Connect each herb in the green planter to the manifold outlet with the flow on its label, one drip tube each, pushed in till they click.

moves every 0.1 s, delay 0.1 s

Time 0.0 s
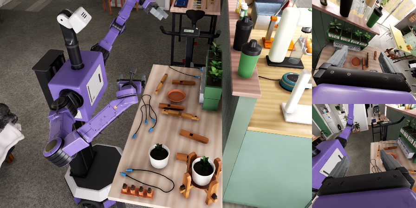C543 R469683490501527596600504497094e403702396 L509658596576549456470467411094e431698655

hold
B500500505
B500500519
B500500538
R500500502 L499500503 B500500553
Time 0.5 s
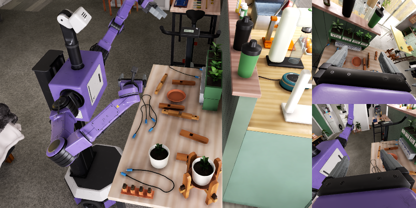C543 R471683494496527596600504503094e411702397 L505657602578549461474467409094e424698657

B500500561
R500500502 B500500564
B500500559
B500500549
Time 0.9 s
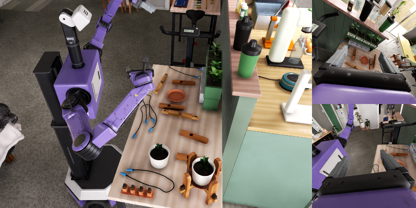C543 R476683512479527594598504521094e435702405 L489658625584548475491467406094e400698663

B500500533
B500500516
L501500498 B505500510
R500500498 B515500521
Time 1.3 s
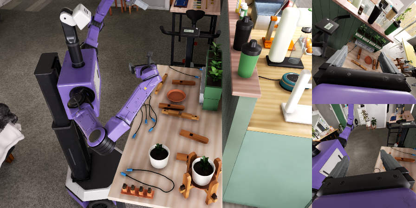C543 R477683519472527592596504528094e444702409 L483657632585548481498467406094e391698664

B527501540
L505502503 B535502556
R504501505 L504503505 B541502564
R501500504 B543502565
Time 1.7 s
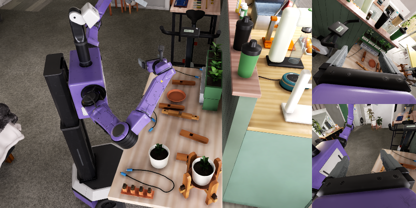C543 R492683536459527587591504542094e475702422 L481658649587549494512467406094e385698667

B541502562
B535502556
B526501542
L498499499 B516501524
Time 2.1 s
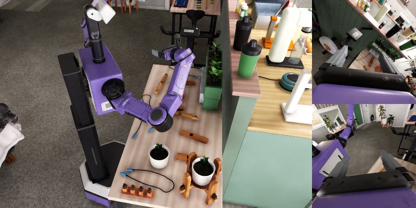C543 R505683558445527579582504556094e506702442 L475658667587549509528467410094e377698668

R497499497
L499498496
hold
hold
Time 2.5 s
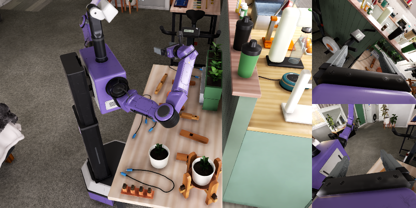C543 R505683558444527578582504557094e509702444 L474657667587548510529467410094e377698669

hold
hold
hold
hold
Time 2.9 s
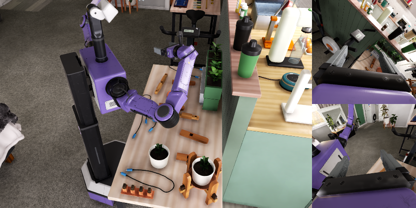C543 R505683559444527578582504557094e509702444 L474658668587549510529467410094e377698669

L499499499
hold
R501500500
hold
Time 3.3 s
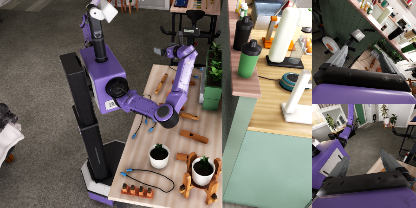C543 R505683559444527578582504557094e509702444 L474658668587549510529467410094e377698669

hold
R503503503499503500460 L504502498501501500460
R507506507499507501460 L510505496501502501460
R512511512497513502460 L517509494502504501460
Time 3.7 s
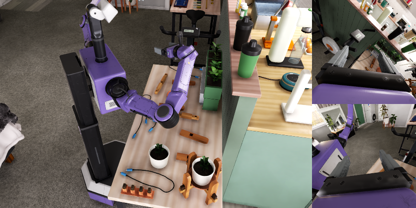C543 R506684560446527580583504555058e509702444 L475658667587549509528468410058e377698669

R517515516496517503484 L524512492502505502484
R520518519495521503500 L530515489503506502500
R522520520495523503500 L535517487504507502500
R523520521495524503500 L538519486504508502500
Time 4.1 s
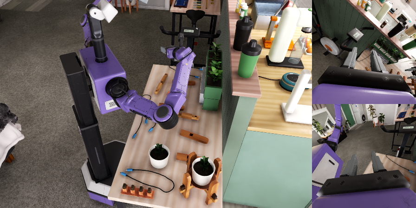C543 R512689565463530588593510536042e508702443 L484662664586550506523471407042e380696669

R524520521495524503500 L540520485504509502500
R524520520495524503500 L540520485504509502500
R524520520495524503500 L540520485504509502500
R524521519495524503500 L540520485504509502500
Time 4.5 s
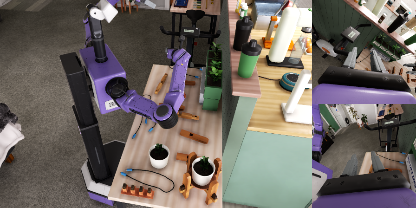C543 R520696572486535593598515510042e508701443 L497669660585553499514476404042e386693670

R524521519495525503500 L540521485504509502500
R524521519495525503500 L540520485505509502500
R523520519495524503500 L540521485505508502500
R523520518495524503500 L541521486505508502500
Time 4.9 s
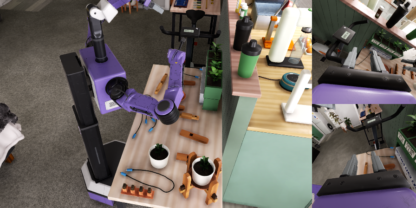C543 R527703579510540591597518482042e509695447 L510675655583555494505481402042e394689670

R523520518494524503500 L541521485504508502500
R524521517494525502500 L540520485504509502500
R524521517494525502500 L540520485504509502500
R524521517495525502500 L540520486504509502500
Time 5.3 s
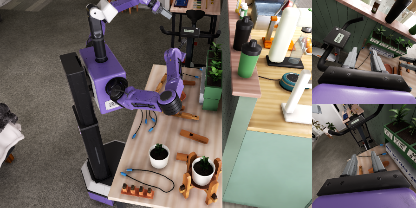C543 R535710584531547583588519456042e513688455 L524682650581558488496486401042e405686669

R524520517495525503500 L540520486505508502500
R524520516495525503500 L540520485505508502500
R523520516495525503500 L540520485505508502500
R522521515495525502500 L540520485504509503500
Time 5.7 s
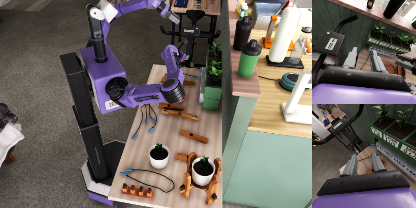C543 R542717590550553569572519433042e516682468 L537689646578561484487491401042e417685666

R522521515495525502500 L540520486504509503500
R522522515495525503500 L540520486504509502500
R521523515495525503500 L540521486505508502500
R520524515494524503500 L539520485504508502500
